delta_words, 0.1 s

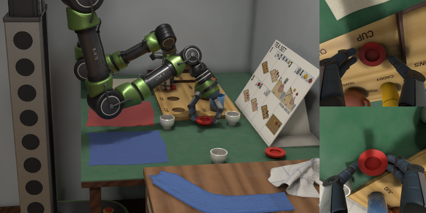R 180 737 1787, 0 100 0, -91 0 42, 59, tips 0 -38 145, 12 39 147, -12 37 146. L 52 725 2146, 0 100 -1, 29 1 96, 74, tips 0 46 145, 12 -45 146, -12 -45 146. Base. Camera 763, 1 36 93, 100 -2 0

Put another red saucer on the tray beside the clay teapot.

R left 1 up 19 away 2 close 15t500507499i500494499m500495499 L left 3 up 23 away 6 tipaway 0 open 3t500502500i500499500m500499500 B500500500
